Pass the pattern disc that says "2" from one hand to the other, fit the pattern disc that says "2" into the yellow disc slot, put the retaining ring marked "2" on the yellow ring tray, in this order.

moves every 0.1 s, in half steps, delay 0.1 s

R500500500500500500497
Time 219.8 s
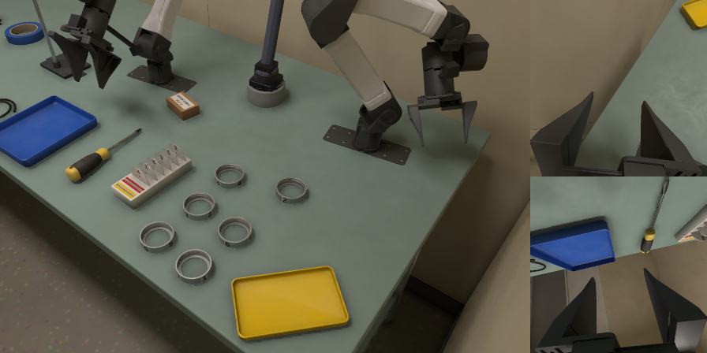C543 R401637472467565432583485446075 L589637419507570429408532522075

R504498495500494500500 L491500494501512497500
R509494485503484501496 L476500485502532492495
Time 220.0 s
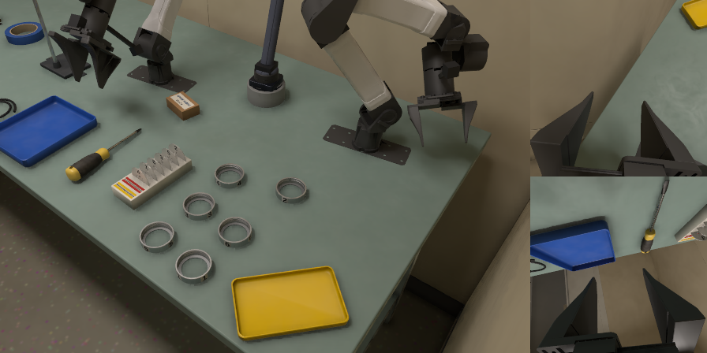C543 R401637472467565432583485446072 L589637418507570429408532522075

R515490476504472502500 L460500478504554483500
R519488471507466503497 L448500474503568479497
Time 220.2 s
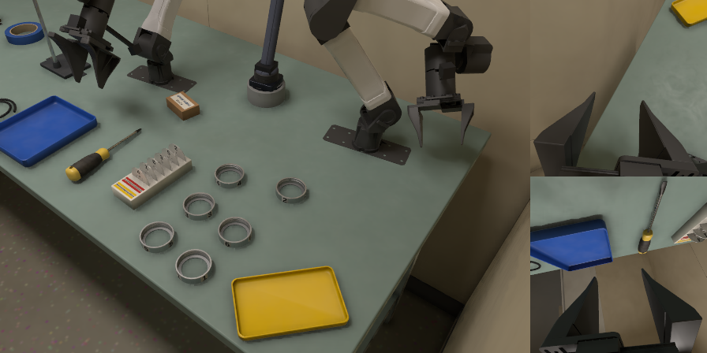C543 R402636470471565430586486451068 L586637417500571429412534533070

R521488470507462503500 L442500473502576477500
R522488467505460504496 L440500477501578476497
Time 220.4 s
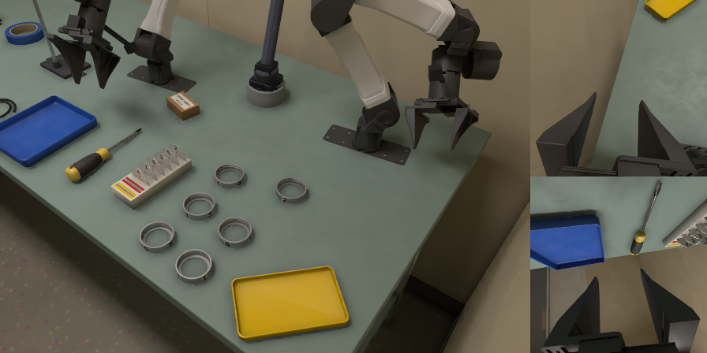C543 R404635467478567429591488461065 L580637414489571431425539553067

R523488469504460502500 L439502480496578476500
R523488469504460502496 L440502481495576477496
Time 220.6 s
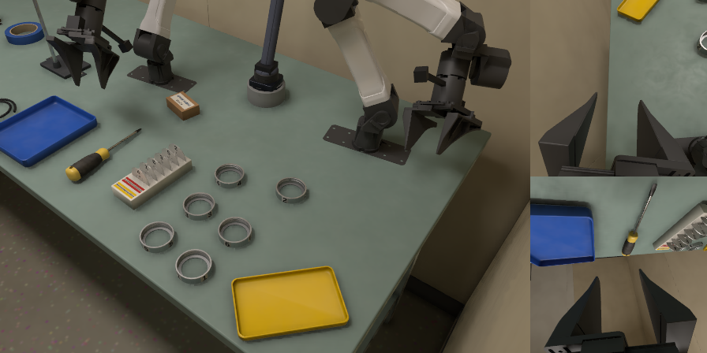C543 R405634464487567427596490473061 L575637412477573435444545570064

R524488468501460502500 L440502484493576478500
R524488468501460502496 L439502487490578478497
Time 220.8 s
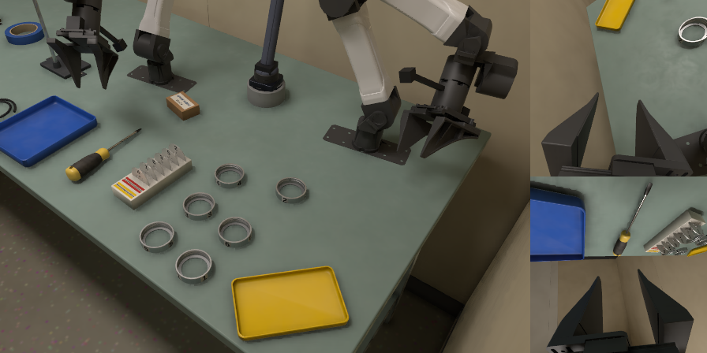C543 R407633461495568427598490485057 L569637410466573441466549580060

R524488468498460501500 L436504489487580480500
R524488468498460501496 L437504491485578481497
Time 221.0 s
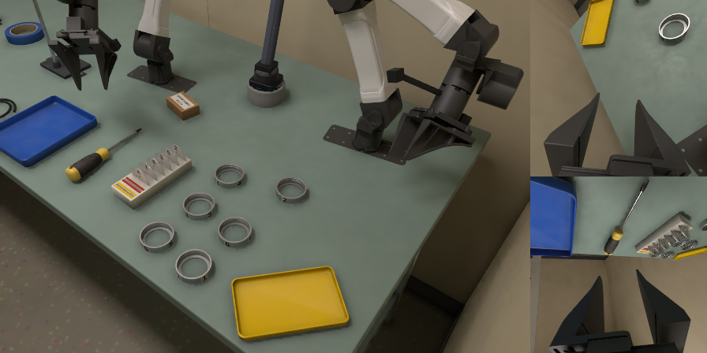C543 R409632457504568427600491498053 L563637409457574448491554584057

R524488468497460502500 L435504492484576482500
R524486468496460500496 L435504495480576484496
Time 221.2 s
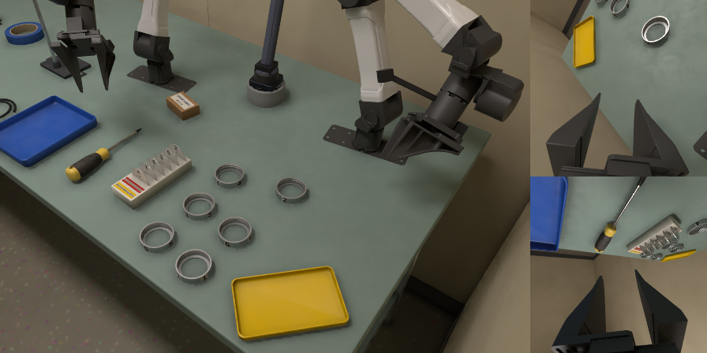C543 R412631454514567427599492511049 L557638408449574456515558580054

R524486468496462500500 L433504496479576485500
R524486468493462500496 L431504500477578486497
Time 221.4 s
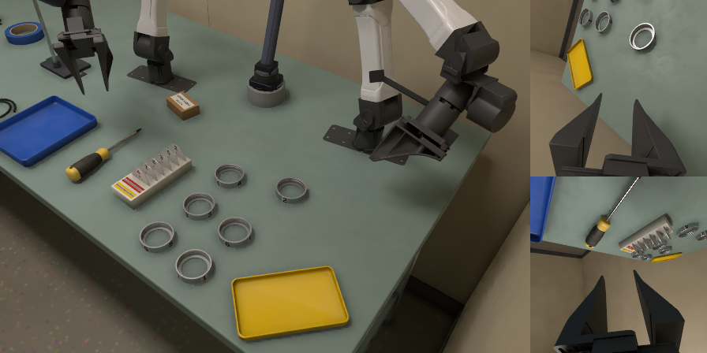C543 R414629451522566428597492523045 L550638408443574465537561570050

R526486467490462499500 L430504502476578489500
R525486465490462499496 L429504505475576490497
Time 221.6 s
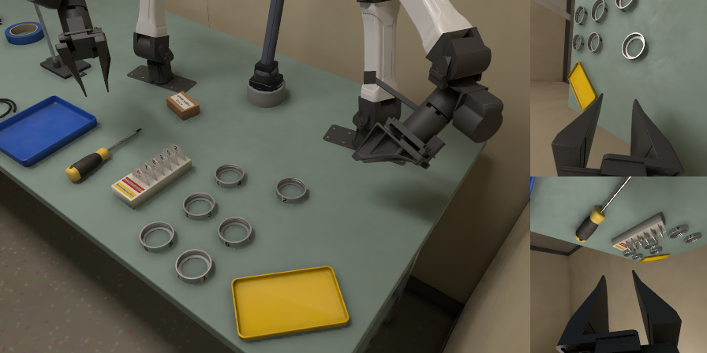C543 R416628448531564430593494535041 L544638408438574475555564553047

R525486465490462499500 L426504507472574494500
R524484468489462498497 L426504510472574497496
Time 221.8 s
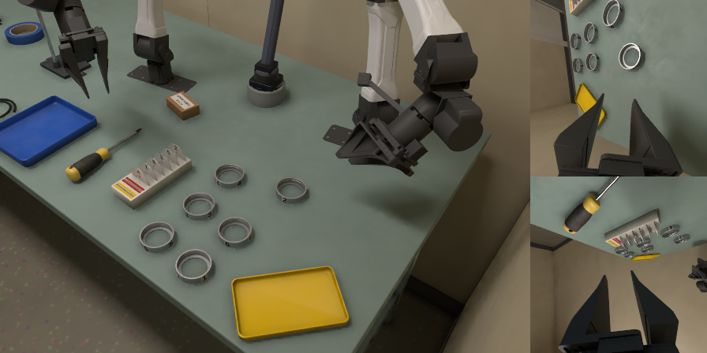C543 R418627444539562432588495546037 L537638408435574485568566532044

R524486470488464496500 L423506514470576498500
R524486470486468497497 L420506516469576501497
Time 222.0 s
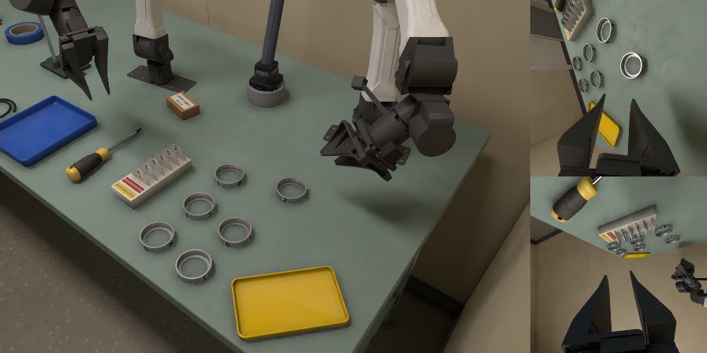C543 R420625441548559435582496557034 L530639409433574494573567509040

R520488473486472497500 L418506517468576502500
R516488477489476498500 L419506519469574503496
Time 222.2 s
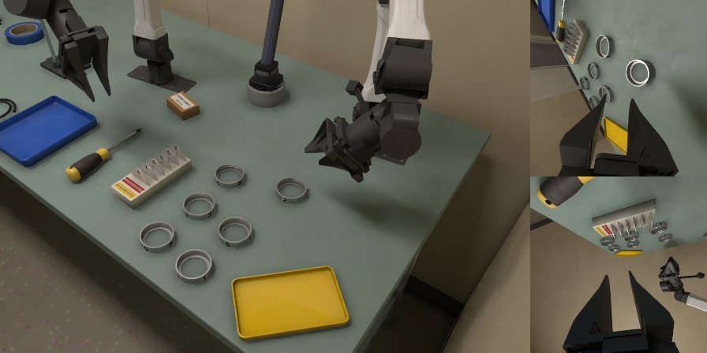C543 R422624438554556437576499565031 L522639411432574504572567484037

R514490481492480498500 L417506523468574506500
R512492485493484497500 L416508525467574507496
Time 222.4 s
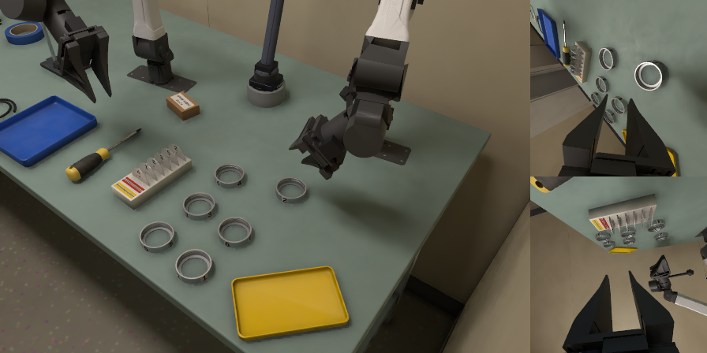C543 R423623436559553440571501570031 L514640413433573513564566460033

R508494490496490498500 L414510529466574510500
L414510532465572513497
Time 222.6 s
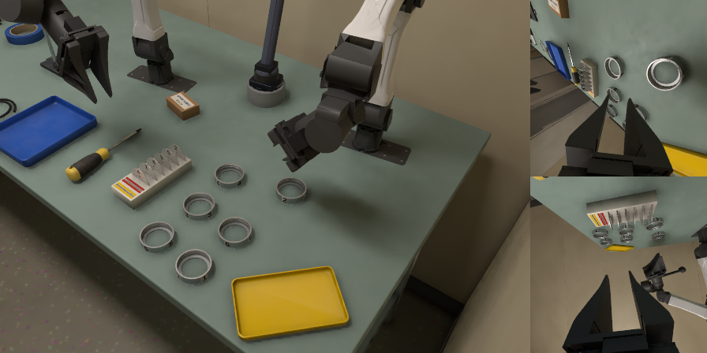C543 R424622435562552441568502573031 L506641415435573521550562440029

R504498500499496498500 L410512534464572514500
L407512534463572517496
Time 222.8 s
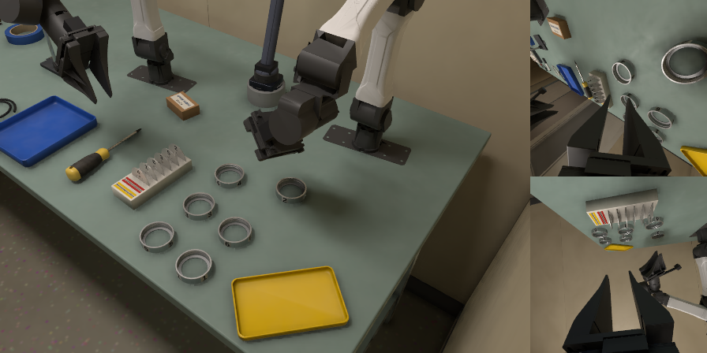C543 R424622434563552442567502574031 L498641419437573528531556424026

L406514535463570519500
L406514535463568519496
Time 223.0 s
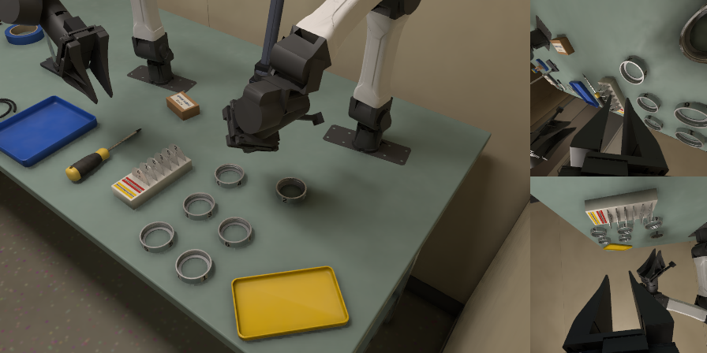C543 R424622435563551442567502574031 L489643422441573534509548412022

L404512536461568521500
L398512537460570523500
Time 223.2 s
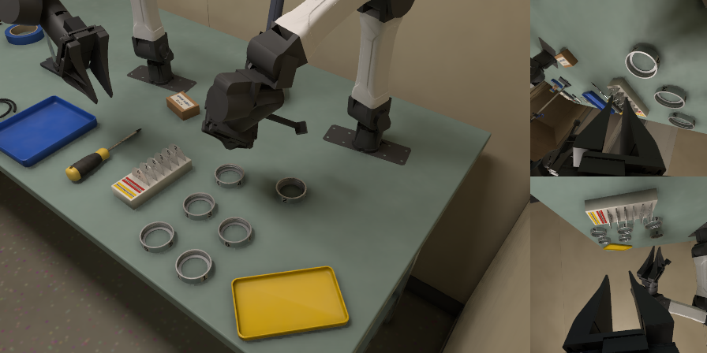C543 R424622435563551442567502574031 L481644426444574538486537408018

L405512533463564524500
L414512529466556522496
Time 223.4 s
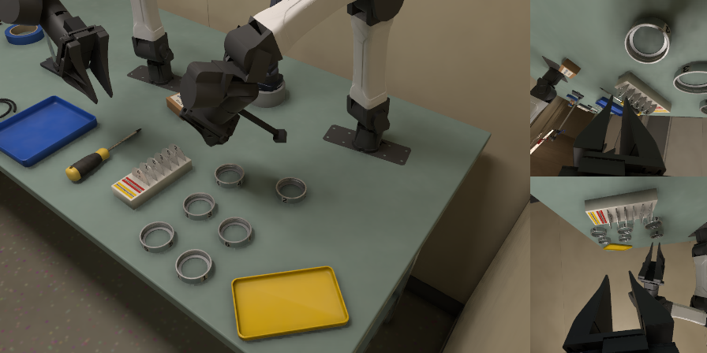C543 R424622435563551442567502574031 L471645429447574541463523410018

L429510522471544518500
L443510518476534515500
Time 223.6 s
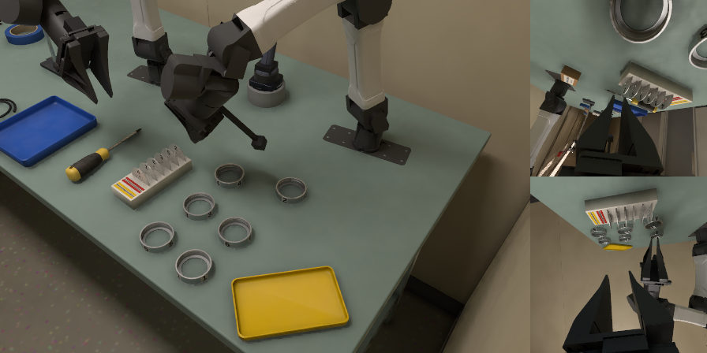C543 R424622435563551442567502574031 L464646432449575542447511416014

L462506511483524511500
L480504506
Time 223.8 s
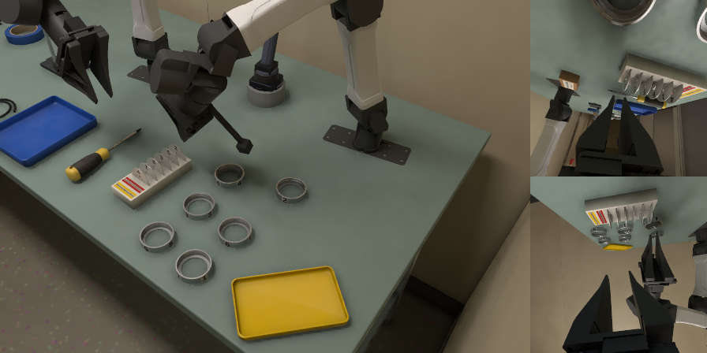C543 R424622435563551442567502574031 L459647434450575542438503421014

hold
L496500498
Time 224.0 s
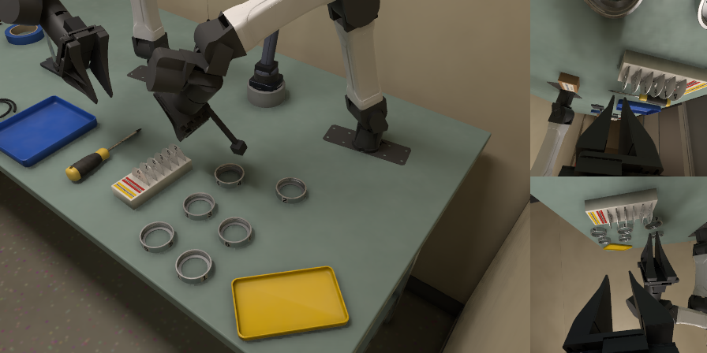C543 R424622435563551442567502574031 L458647434450576543436501423014

hold
L495514496499502503500
L488534493499504503500
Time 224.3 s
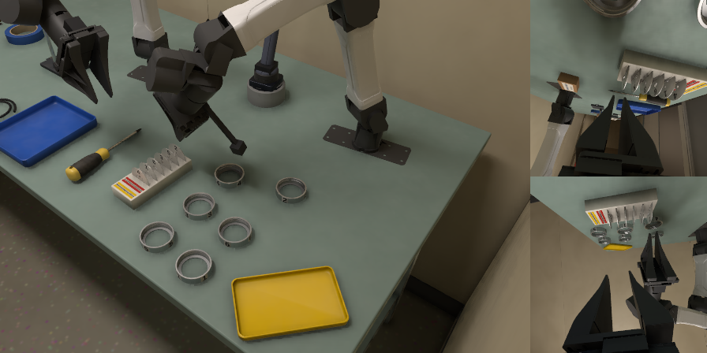C543 R424622435563551442567502574031 L457647434450575543436501423014

L487546494499506503500
L489544498
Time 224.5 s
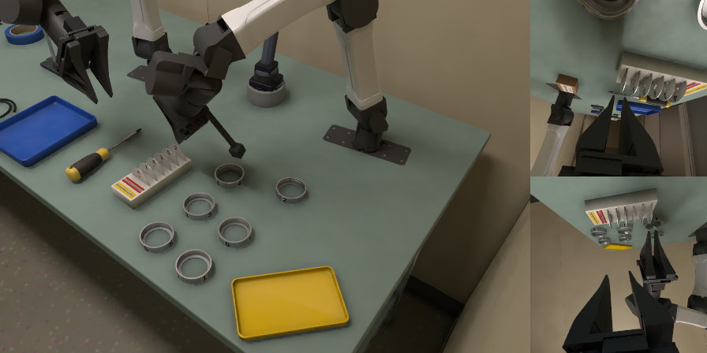C543 R424622435563551442567502574031 L457649434450575543435500424014

L494536502
L495530503
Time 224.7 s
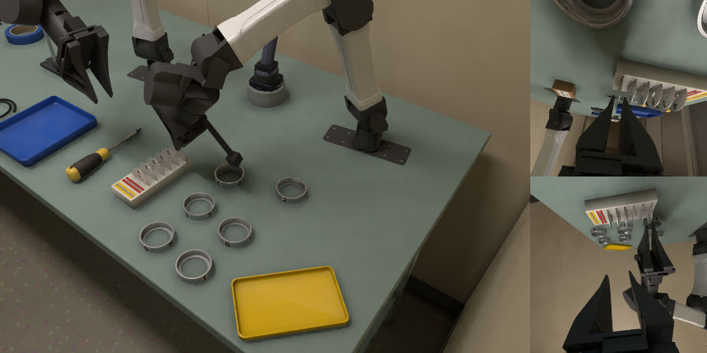C543 R424622435563551442567502574031 L456653433450575543434500425014

L497520502
hold
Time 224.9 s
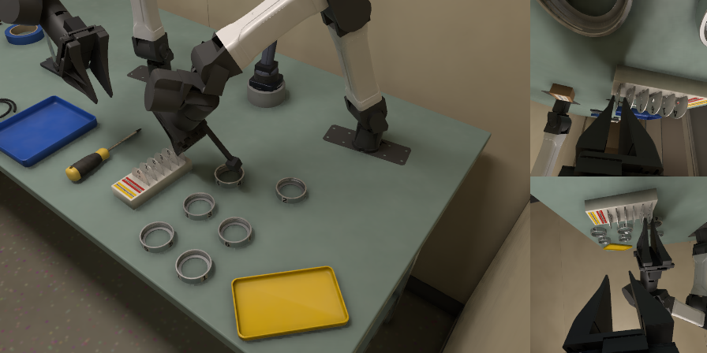C543 R424622435563551442567502574031 L455656434450575543434500425014

hold
L498502501501500502486
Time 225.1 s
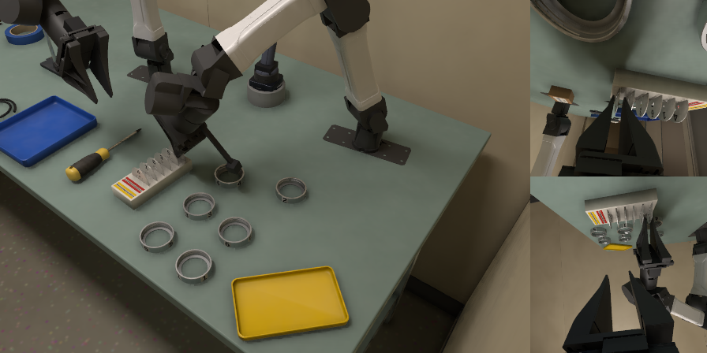C543 R424622435563551442567502574031 L455657434450575543434499425014

hold
hold
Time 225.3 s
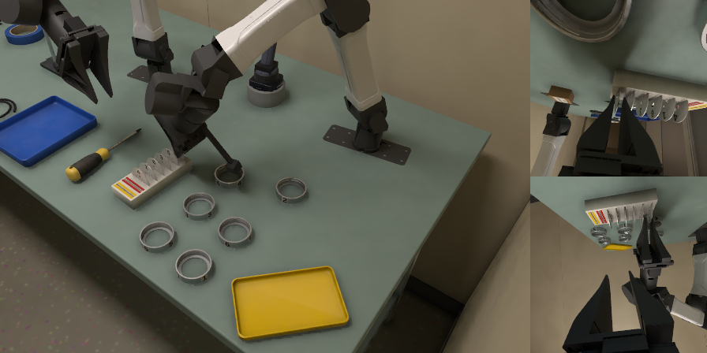C543 R424622435563551442567502574031 L455657434450575543434499425003

hold
L500470500
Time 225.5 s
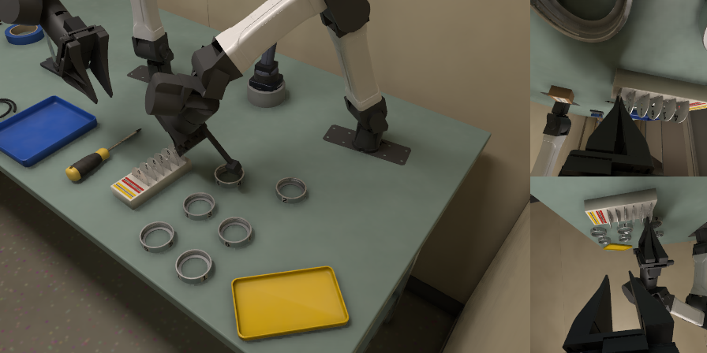C543 R424622435563551442567502574031 L455657434450575544434499425000

L497438499
L491416494505498504500
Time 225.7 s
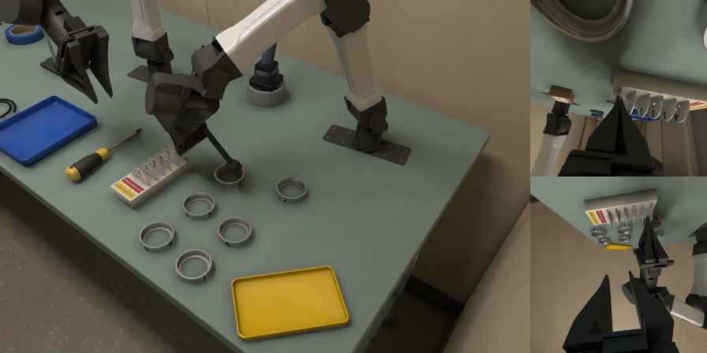C543 R424622435563551442567502574031 L455656434450575544434500425000

R504502500 L485416484508498509500
R518514491504498500500 L473436470516496518500
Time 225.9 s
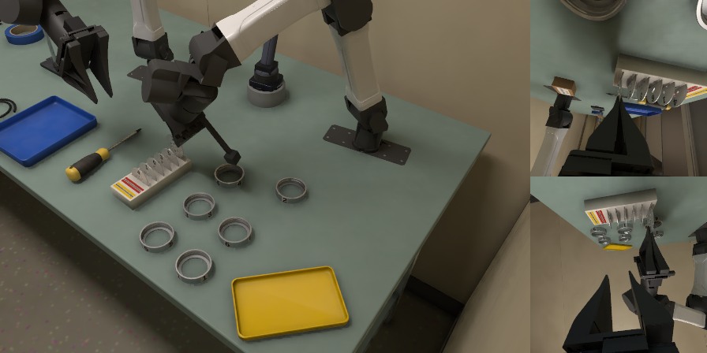C543 R424622435563551442567502574031 L455649433449574544434500425000

R532528484509496499500 L465462456521494525500
R539536479512496500500 L463482450522494526500
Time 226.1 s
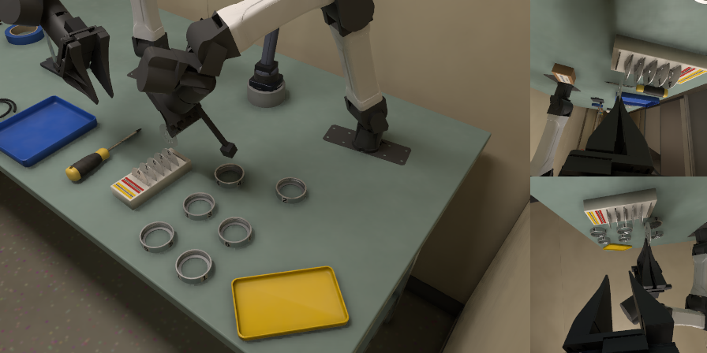C543 R426623434564552443566501575031 L452642431445570546435499424000

R536538479512498500500 L463486455518496524500
R533534481510498501500 L469490463516496521500
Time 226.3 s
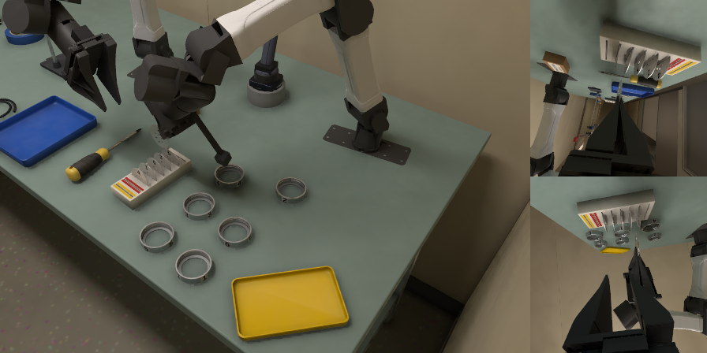C543 R429626432565553446565498576031 L449640426439561550437500422000

R526528485508498502500 L476492470513498516500
R515518490 L486494483
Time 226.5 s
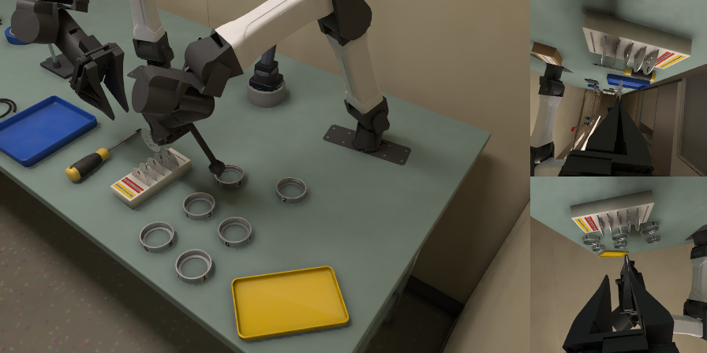C543 R433629430565555448565496576031 L446639422434555552438499422000

R506508494 L493496493503500505500
hold
